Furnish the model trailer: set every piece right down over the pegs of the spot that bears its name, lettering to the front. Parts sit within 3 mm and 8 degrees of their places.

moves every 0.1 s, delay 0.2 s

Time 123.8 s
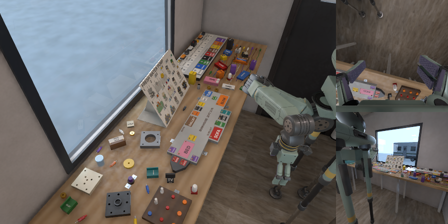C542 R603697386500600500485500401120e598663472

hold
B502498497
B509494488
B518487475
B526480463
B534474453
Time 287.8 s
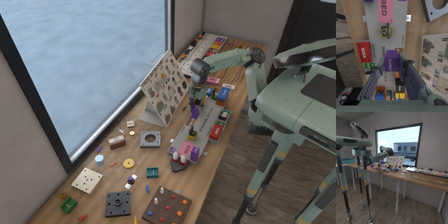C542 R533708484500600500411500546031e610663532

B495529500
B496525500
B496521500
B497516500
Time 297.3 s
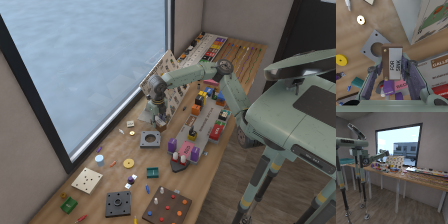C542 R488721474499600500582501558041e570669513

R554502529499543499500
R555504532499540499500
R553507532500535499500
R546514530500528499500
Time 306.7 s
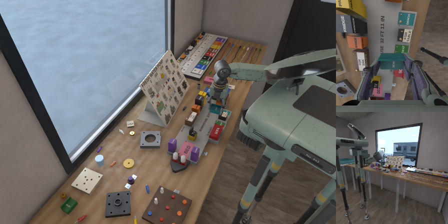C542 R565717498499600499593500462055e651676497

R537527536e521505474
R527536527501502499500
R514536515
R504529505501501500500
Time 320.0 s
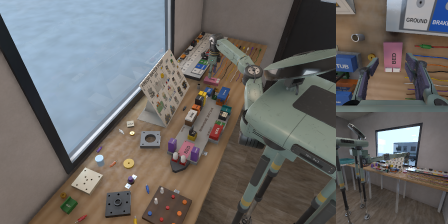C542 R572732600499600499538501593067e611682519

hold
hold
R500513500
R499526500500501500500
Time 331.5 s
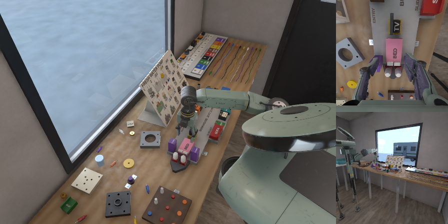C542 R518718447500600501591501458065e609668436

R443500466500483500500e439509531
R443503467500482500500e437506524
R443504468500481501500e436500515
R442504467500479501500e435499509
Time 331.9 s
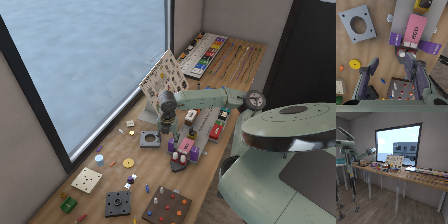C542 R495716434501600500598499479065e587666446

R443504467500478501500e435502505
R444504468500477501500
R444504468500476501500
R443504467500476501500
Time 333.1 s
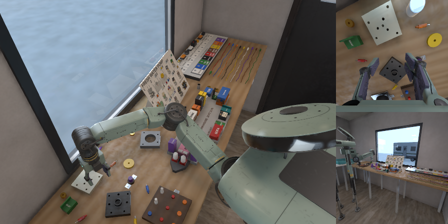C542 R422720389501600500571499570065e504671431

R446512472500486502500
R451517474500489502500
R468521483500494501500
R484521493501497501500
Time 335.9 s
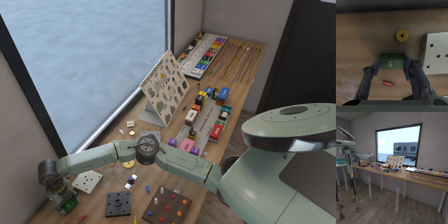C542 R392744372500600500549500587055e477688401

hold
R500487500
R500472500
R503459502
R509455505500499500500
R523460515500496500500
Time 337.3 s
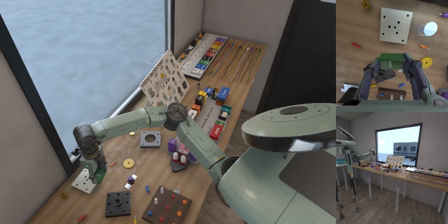C542 R427719396499600500527500596055e505672433

R556500536499484498500
R555500535500484498500
R555500536500483499500
R555500535500483499500e560507514
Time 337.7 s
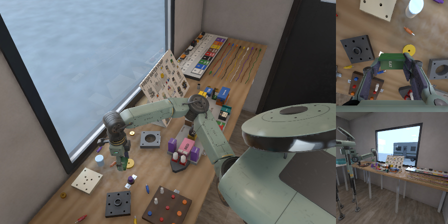C542 R450719411499600500504500600055e529674447

R555500535500483499500e564499507
R555499535500483499500e564501503
R556499536500482499500e565496496
R554500536499482499500e562499492
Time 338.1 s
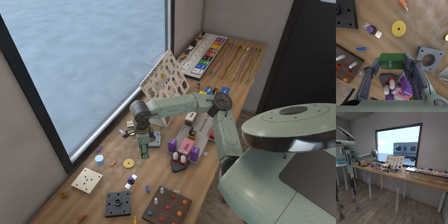C542 R474719427499600500479500598055e555675454

R555499536499482499500e562499487
R554499535500483499500e557501484
R555499535501483499500e555499479
R555499536500483500500e553500476
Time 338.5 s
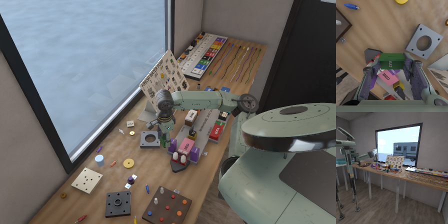C542 R497718442500600499455500589055e583675451

R553499535500484500500e546497474
R555499536500485499500e541499474
R554499535500485499500e535503476
R553500534500486499500e531497474
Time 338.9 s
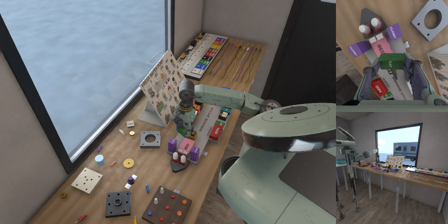C542 R521718458499600500434500575055e606675441

R554500535501486499500e527499476
R553500535501487500500e521501480
R554502536500488500500e518497480
R554507534500489499500e515501484
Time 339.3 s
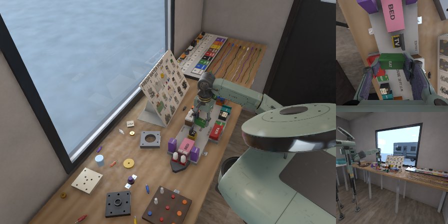C542 R544718473500600500420500560055e619676430

R552513533501491499500
R541526528501493499500
R529536520501495499500
R515535510
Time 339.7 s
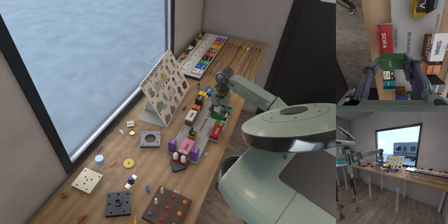C542 R567722488500600499412500548055e627678424

R504528503
R498515500
hold
hold
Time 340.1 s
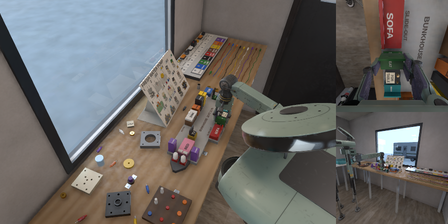C542 R573735492500600500411500545055e629686423

hold
R500500500
R500501501
R500503501
R499505501
R500506500
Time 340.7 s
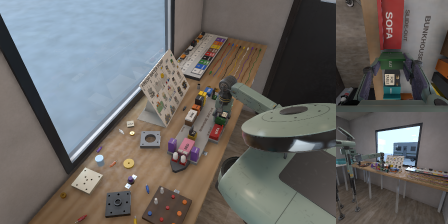C542 R572736492500600500411500545055e630686423

R500505500
R500504500
hold
hold
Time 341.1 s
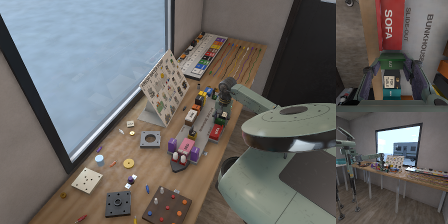C542 R572738493500600500411500545055e630687423

R500500500
hold
R500500500500500500510
R500500500500500500508
hold
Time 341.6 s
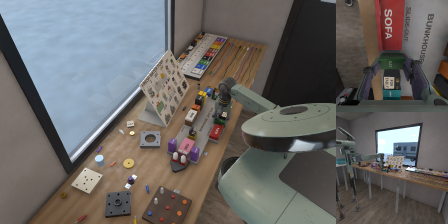C542 R572739493500600500411500545055e630688424

hold
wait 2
R500487500
R499473499
R493465495500502500500
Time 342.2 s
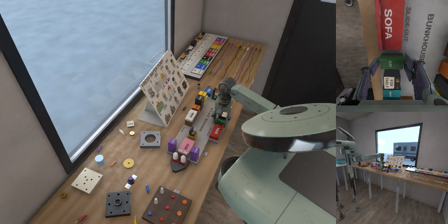C542 R572739493500600500411500545063e630688424

R484466489499505500486
R469471480500511500500
R456478473500516500500
R447483470500522500500
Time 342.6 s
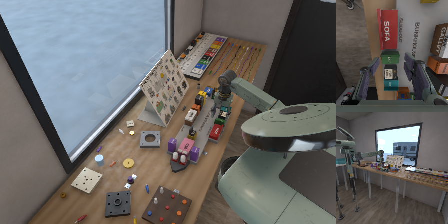C542 R569726490500600500412500548063e628681424

R444486472500527500500
R441488474499531501500
R440489478498534503500
R438490483498538504500e466487522
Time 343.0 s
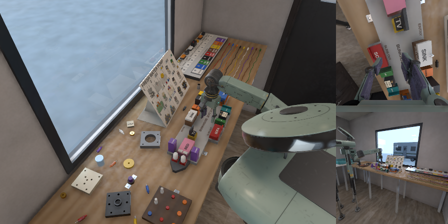C542 R548717478501600501431500573049e621671427

R436490487499541504500e463497527
R436490493500542505500e460503528
R438490498500542505500e458504526
R437489503501544505500e452504525
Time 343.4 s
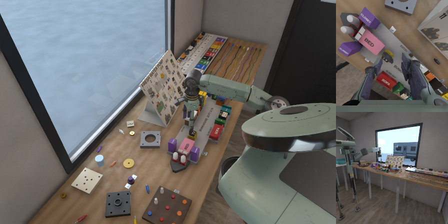C542 R521713470497600499480500598049e606665436

R438490507501543504500e450498519
R438490513502541504500e446499516
R440490518503539504500e443497512
R440491523503538503500e437493506
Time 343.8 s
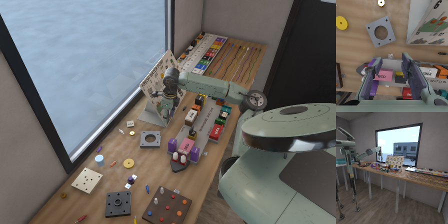C542 R494708470492600504542500591049e585665446

R441491527503536502500e432490500
R443493531502531501500
R446495534501527501500
R452501534501521501500
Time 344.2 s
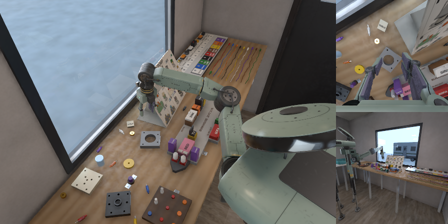C542 R468704478493599511584500554049e557663449

R460507531502516500500
R474520523502510500500
R487535513502505500500
R497548508
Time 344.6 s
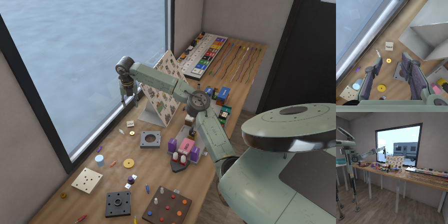C542 R447704491497599512597500525049e526666443

R500553504
R500546501
R501534500
R501518500
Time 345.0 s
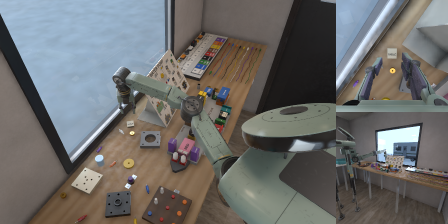C542 R443723494498599514598500520049e524675446

R501506501
R500500500
hold
R500501500
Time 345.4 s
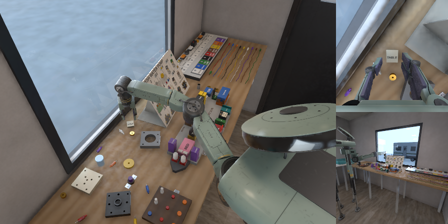C542 R443732495497599514598500521049e526679448

R500511500
R500524500500501500500
R500529500
R501527501
R500517500
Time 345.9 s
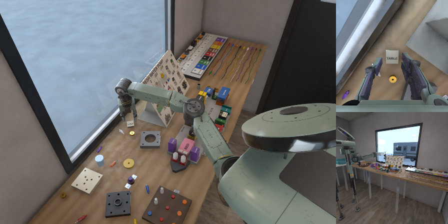C542 R443737494497599514598500520049e527681449

R500507500
hold
R501499500500500500482
hold
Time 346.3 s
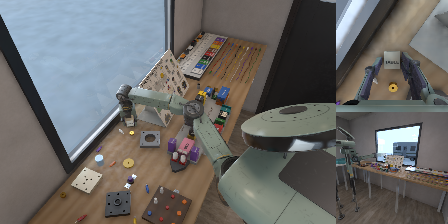C542 R443745495498599514598500520049e528685450

hold
hold
hold
hold
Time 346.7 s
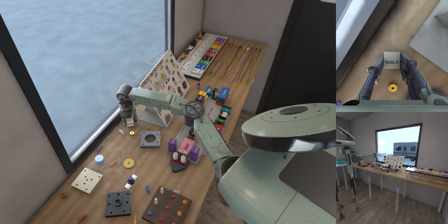C542 R443745494498599514598500520040e528685450

hold
hold
R500486500
R500470500
R501453499
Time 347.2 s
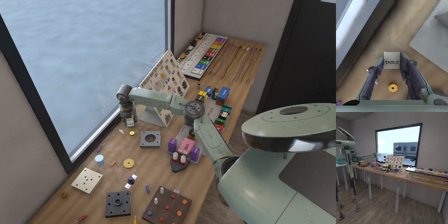C542 R443745495498599514598500520039e528685450

R503443498
R511439493500499500500
R521443487500497500500
R535452481500495500500
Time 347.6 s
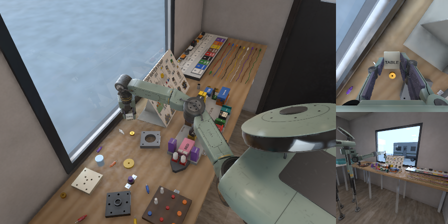C542 R444726494497599514598500520039e527676447

R546466476499494500500
R556481473499492499500e566487506
R561493473498490499500e569503507
R562503478498489499500e569510504
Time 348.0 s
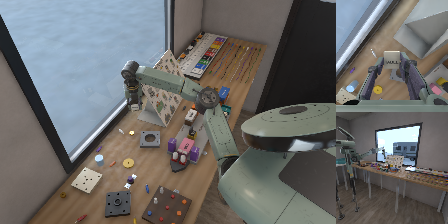C542 R457705487496599515597500526039e544663448

R563508482499488499500e568510498
R565510485499486499500
R567511489499485499500
R567512495498485499500
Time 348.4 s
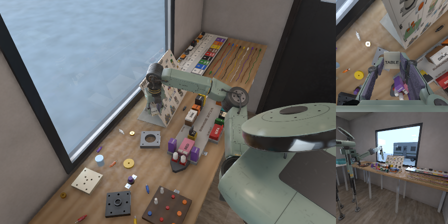C542 R484705477494599514591500541039e574665449

R567512499498485500500e560515477
R566511504499484500500
R564510509500484499500
R564511515499485499500
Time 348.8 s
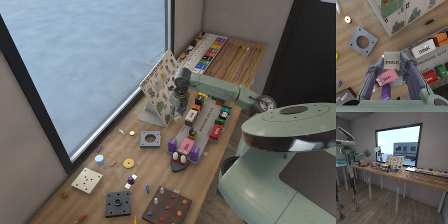C542 R513709475491599512580500560039e602671442

R564511519499486499500
R562511523500487500500e530516476
R560511527500488500500e523511479
R558512530500489499500
